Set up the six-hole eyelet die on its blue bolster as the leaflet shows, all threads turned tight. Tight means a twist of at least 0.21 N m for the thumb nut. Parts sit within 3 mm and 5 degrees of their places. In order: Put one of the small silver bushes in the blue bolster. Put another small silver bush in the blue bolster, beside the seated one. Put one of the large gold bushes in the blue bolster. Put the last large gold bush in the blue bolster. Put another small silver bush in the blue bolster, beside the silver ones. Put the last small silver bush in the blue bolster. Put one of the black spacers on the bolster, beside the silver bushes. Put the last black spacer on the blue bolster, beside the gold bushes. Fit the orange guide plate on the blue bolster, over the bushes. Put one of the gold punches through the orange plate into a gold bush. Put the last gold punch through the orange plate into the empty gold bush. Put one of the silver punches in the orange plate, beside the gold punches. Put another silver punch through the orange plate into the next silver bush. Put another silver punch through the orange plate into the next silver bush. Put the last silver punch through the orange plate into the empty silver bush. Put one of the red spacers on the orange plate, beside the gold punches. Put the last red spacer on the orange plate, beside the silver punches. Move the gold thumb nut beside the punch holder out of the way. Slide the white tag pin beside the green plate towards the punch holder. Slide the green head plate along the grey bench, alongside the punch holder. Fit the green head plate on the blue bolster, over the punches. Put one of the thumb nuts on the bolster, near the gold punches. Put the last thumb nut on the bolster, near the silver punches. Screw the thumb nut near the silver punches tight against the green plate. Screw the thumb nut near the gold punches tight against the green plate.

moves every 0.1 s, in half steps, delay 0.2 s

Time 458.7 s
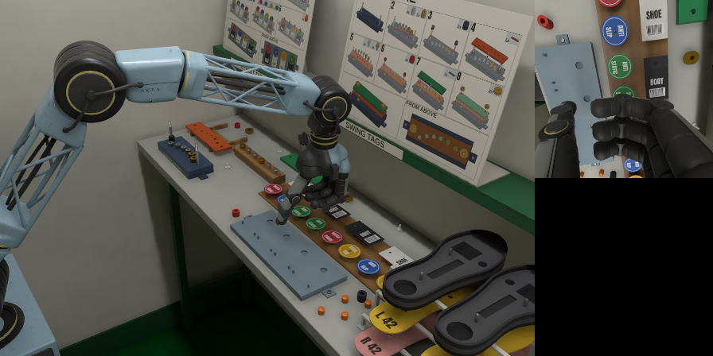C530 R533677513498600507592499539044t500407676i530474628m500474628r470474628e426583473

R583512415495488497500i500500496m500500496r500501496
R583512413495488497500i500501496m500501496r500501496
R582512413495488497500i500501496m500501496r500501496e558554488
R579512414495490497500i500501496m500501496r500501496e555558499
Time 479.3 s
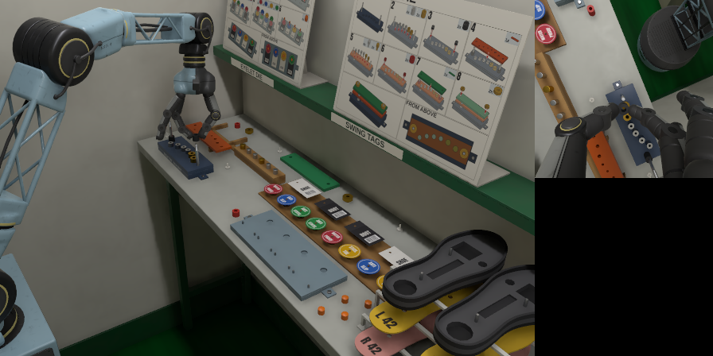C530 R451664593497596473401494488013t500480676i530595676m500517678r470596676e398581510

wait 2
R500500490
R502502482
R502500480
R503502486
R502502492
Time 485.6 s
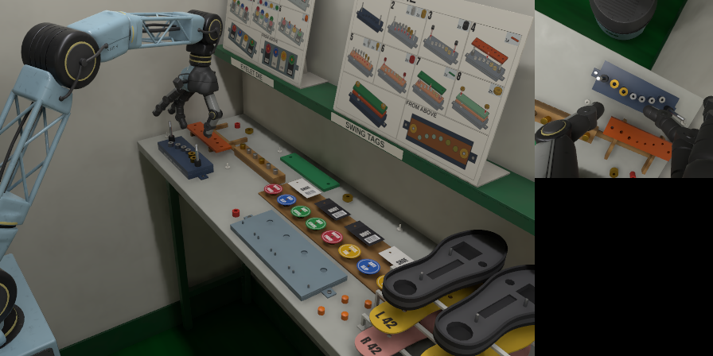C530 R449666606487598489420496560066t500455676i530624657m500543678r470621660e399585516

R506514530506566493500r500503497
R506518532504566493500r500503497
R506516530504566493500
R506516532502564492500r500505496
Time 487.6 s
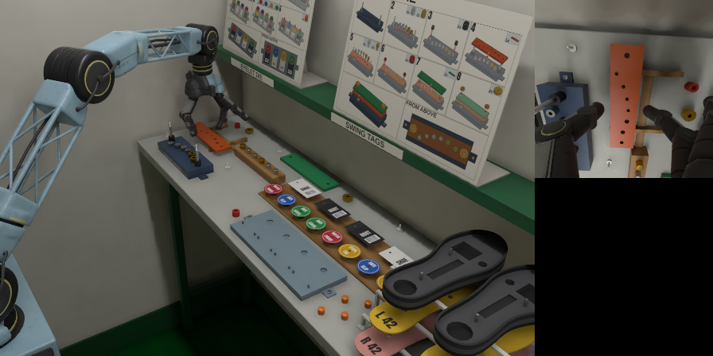C530 R453682639500600499584501554066t500454676i530624657m500543678r470625657e398603538

R500500500
hold
R500500500
hold
R502502498
R507506495
R507510495
R505516497
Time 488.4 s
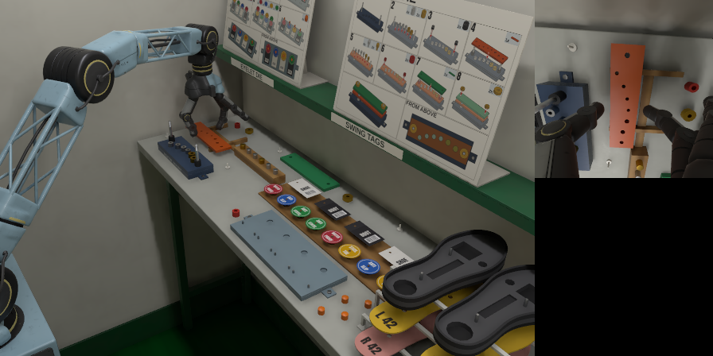C530 R453682639500600499584501555066t500454676i530624657m500543678r470625657e398603538

R500520500
R500520500
R500514500
R500508498
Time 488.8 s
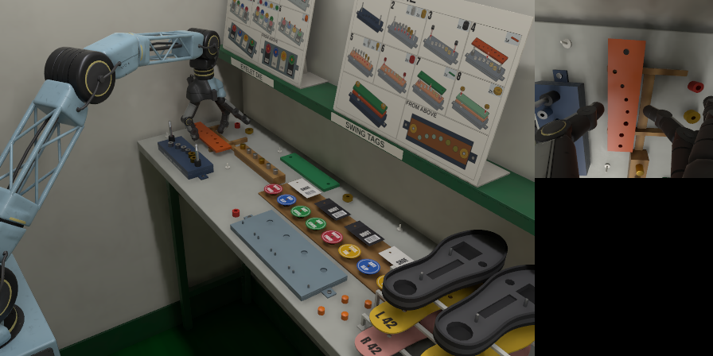C530 R454686638500600499584501555066t500454676i530624657m500543678r470625657e399603538

R500504498
R500502500
hold
hold
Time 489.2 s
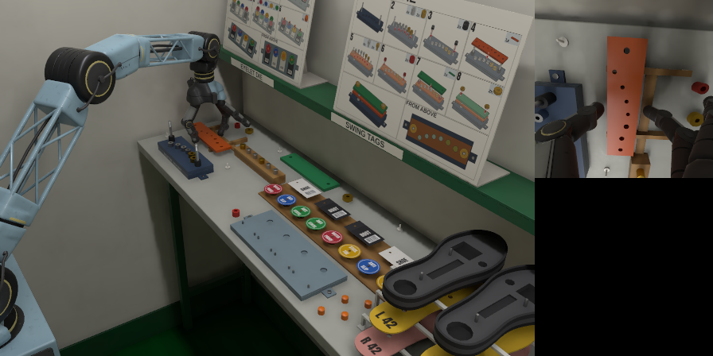C530 R454687638500600499584501555066t500454676i530624657m500543678r470625657e399604538

hold
Rt500502500m500498500
Rt500505500m500495500
hold
Rt500505500m500495500
Rt500505500m500495500
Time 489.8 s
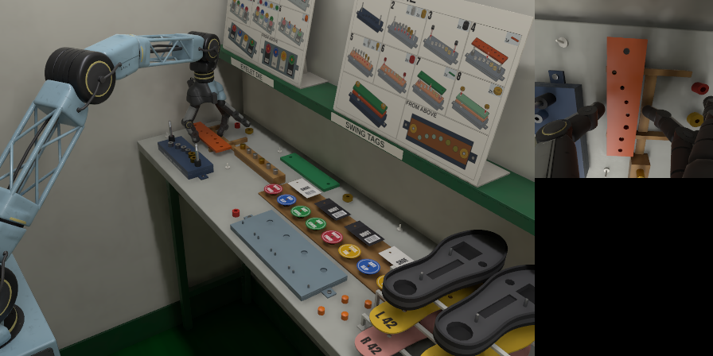C530 R454688638500600499584501555061t500457676i530624657m500541678r470625657e399604538

Rt500505500m500495500
Rt500501500m500495500
Rt500501500m500499500
Rt500505499i500498502m500492498r500499501
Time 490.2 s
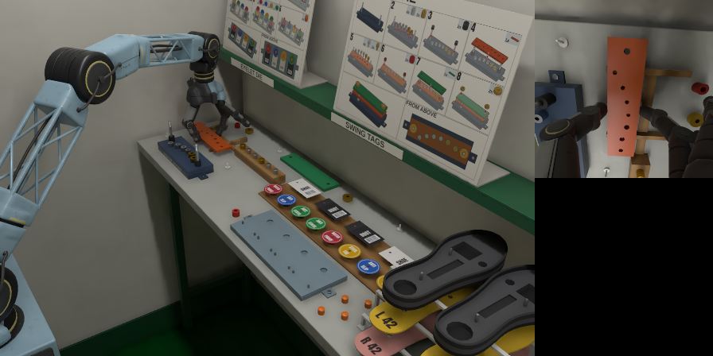C530 R454688638500600499584501555052t500460676i530624657m500535678r470625657e399604538

Rt500511497i500494505m500485496r500495504
Rt500514496i500493506m500480494r500491508
Ri500492506m500481495
Rt500514497i500492506m500480495r500492506
Rt500513497i500492506r500492506
Ri500492505r500492506
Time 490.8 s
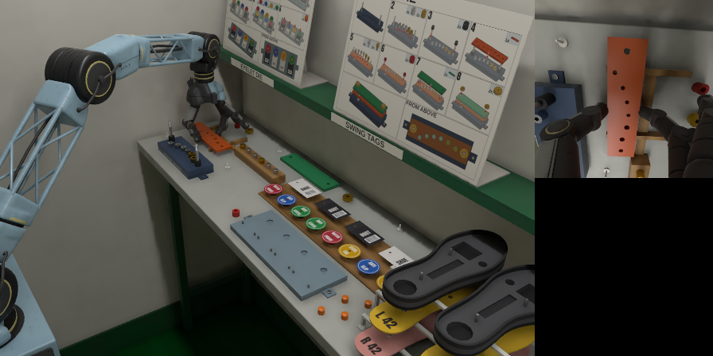C530 R454688638500600499584501555049t500462675i530618663m500534678r470618663e399604538

Ri500492505r500492505
Ri500492505r500496502
Ri500492505
Ri500492504r500496502
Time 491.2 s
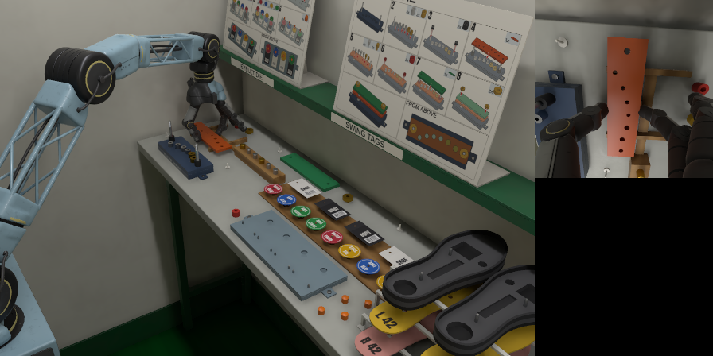C530 R454688638500600499584500555048t500462675i530608669m500534678r470608670e399604538

R500498498i500493503r500494503
Ri500495502r500493504
R500496498i500496502r500495503
Rr500495502
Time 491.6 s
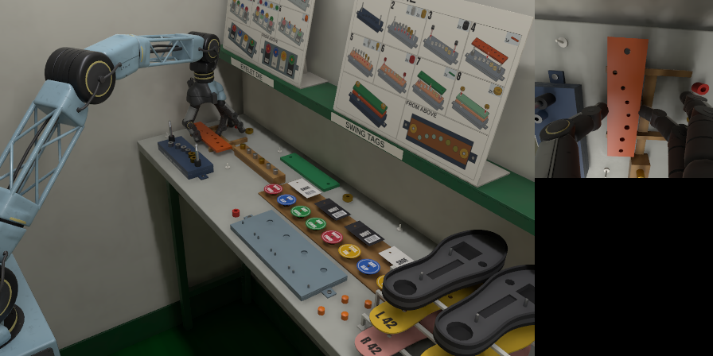C530 R454688638500600499584500555049t500462675i530598675m500534678r470603672e399604538

hold
R500498500
Rr500498501
R500494500
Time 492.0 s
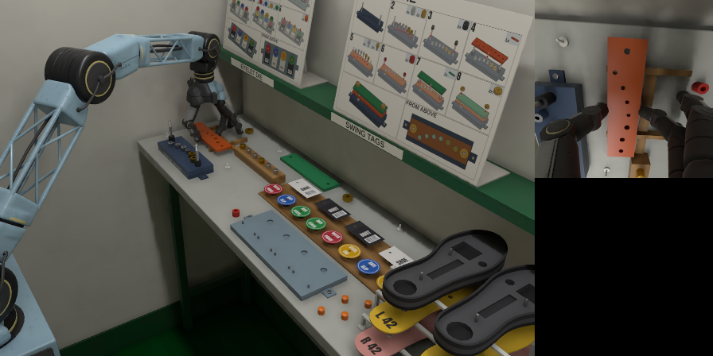C530 R454687638500600499584501555049t500463675i530594677m500534678r470596676e399604538

R500490500
R500484500
R497480495
R490478490
R486472477
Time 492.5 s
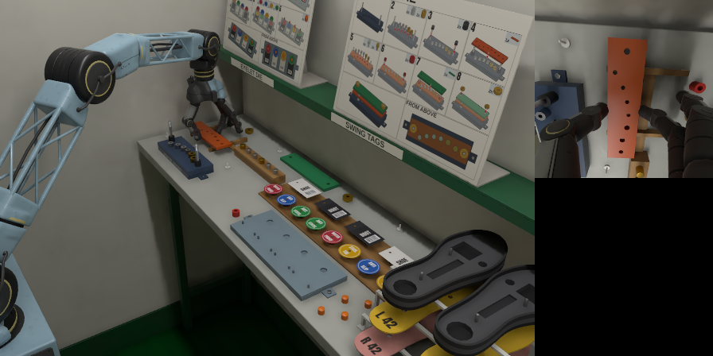C530 R454686638500600499584500555049t500463675i530594677m500534678r470594677e399603538

R484462460
R486450438
R488440422
R490438420
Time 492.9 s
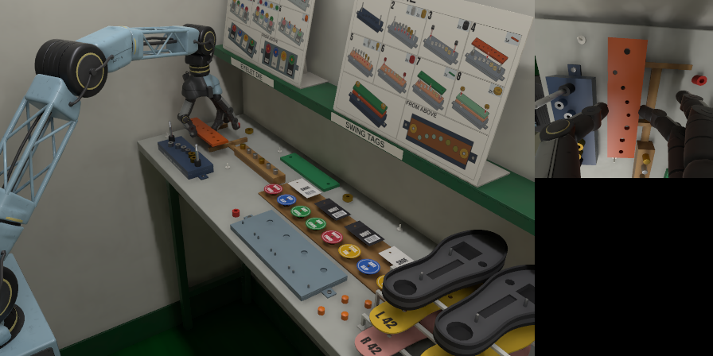C530 R451680632500600499584500555049t500463675i530594677m500534678r470594677e396598534

R490444430
R493456447
R496470462
R499482477
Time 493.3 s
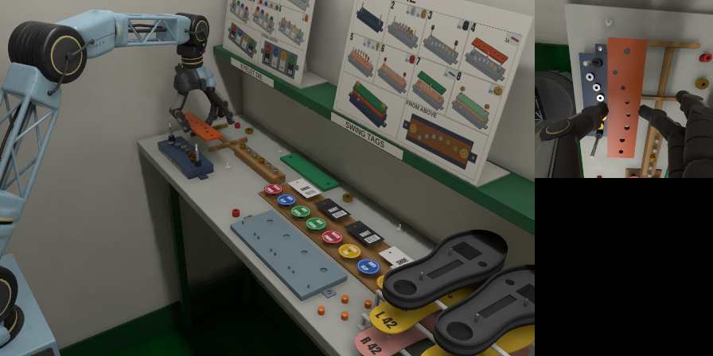C530 R449668618500600500584500555048t500463675i530594677m500534678r470594677e391585520

hold
R500496498
hold
hold
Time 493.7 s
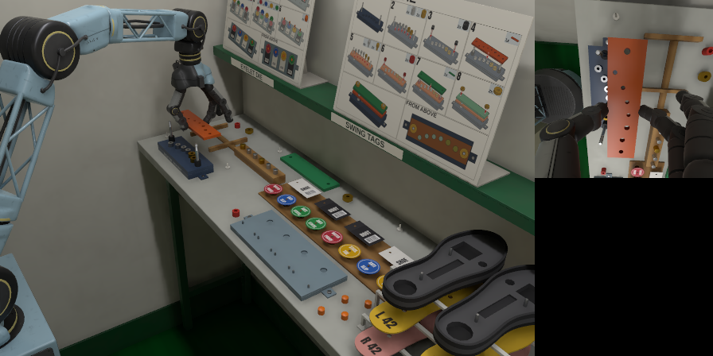C530 R449665614500600500584500555048t500463675i530594677m500534678r470594677e390581516

hold
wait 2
R491498494
R484498488502500498500
R473496480504502499500
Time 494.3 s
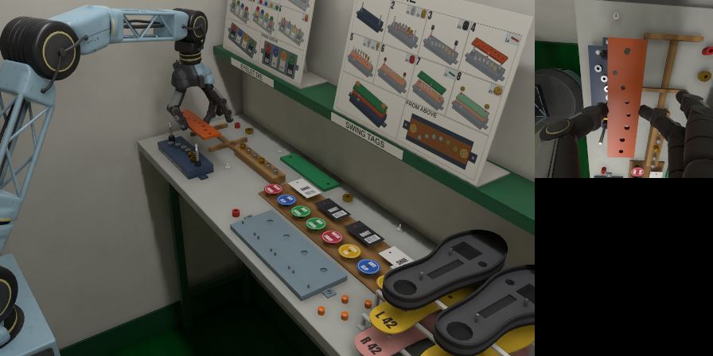C530 R449665614500600499584501555048t500463675i530594677m500534678r470594677e390581516

R469498473
R467500473502500500500
R472502478
R481504486502500500500
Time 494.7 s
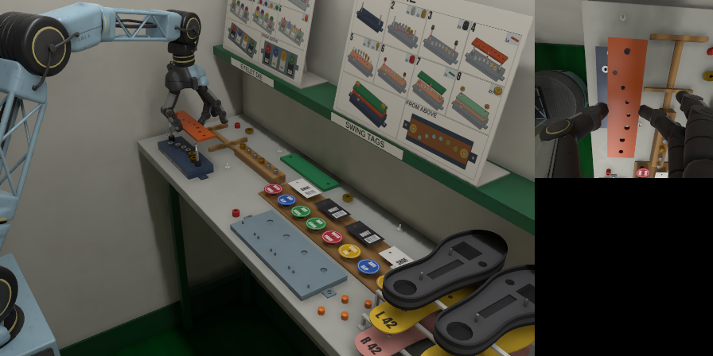C530 R444665610500600501584499554048t500463675i530594677m500534678r470594677e386577511

R488504491
R493504494
R498504498
R500506500
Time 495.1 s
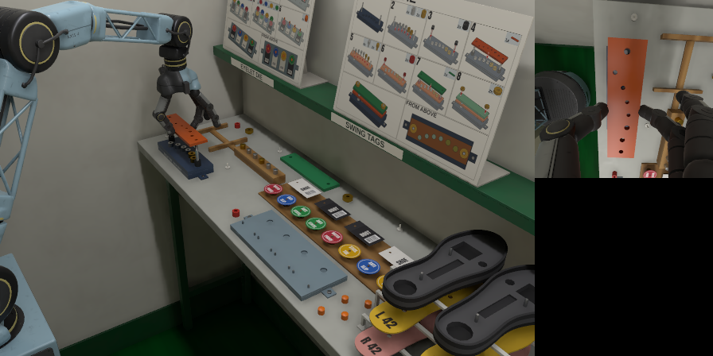C530 R439667607501600502584498554048t500463675i530594677m500534678r470594677e383574507

R500506500
R500506500
R500506498
hold
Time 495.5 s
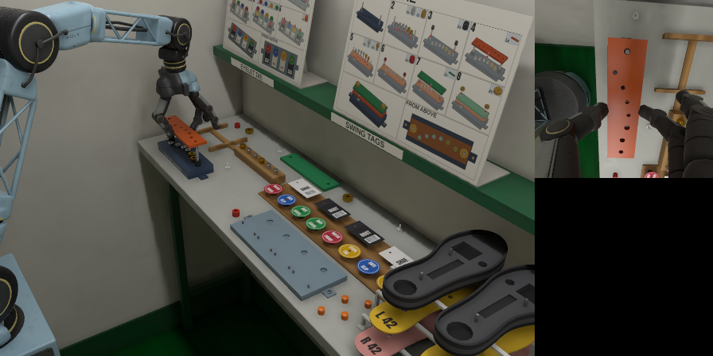C530 R439668607500600502584498554048t500463675i530594677m500534678r470594677e383574507

hold
hold
R500498500
hold
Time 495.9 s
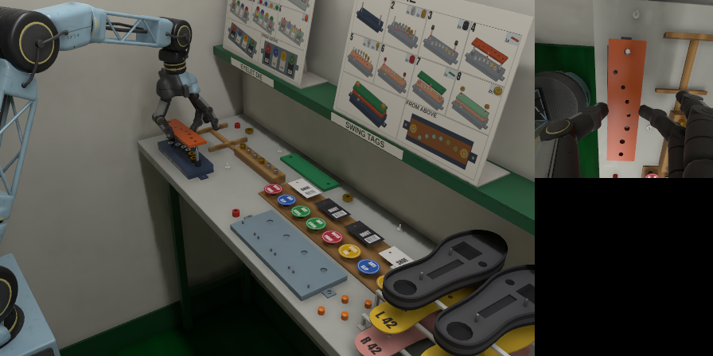C530 R439669607500600502584499554048t500463675i530594677m500534678r470594677e383574507

hold
R500492500
R500486500
R500482500
R500484498
R504486501
R509488506
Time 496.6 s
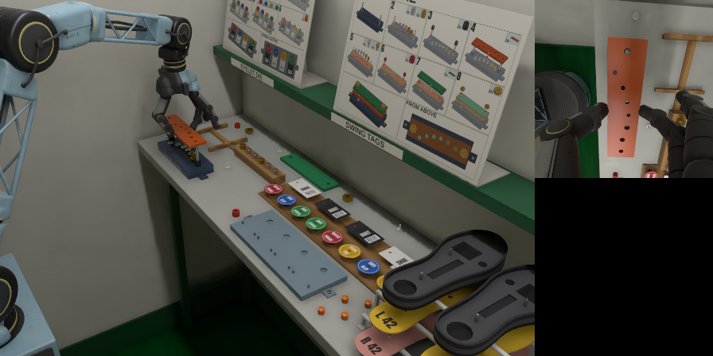C530 R439667607500600502584498554049t500463675i530594677m500534678r470594677e383574507

R519492516
R530496523
R537498526
R536500524
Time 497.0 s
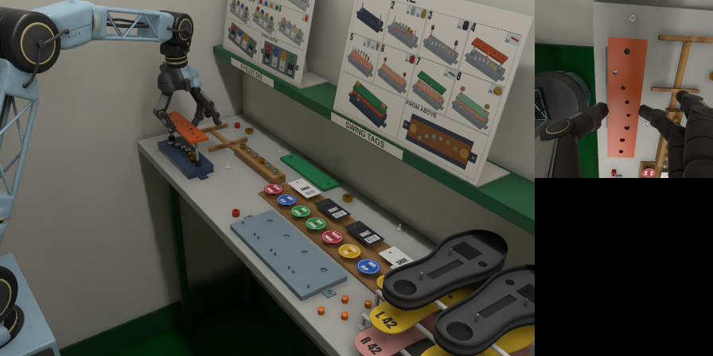C530 R441665608500600502584498554048t500463675i530594677m500534678r470594677e384575508

R525500519
R514498511
hold
R502498500
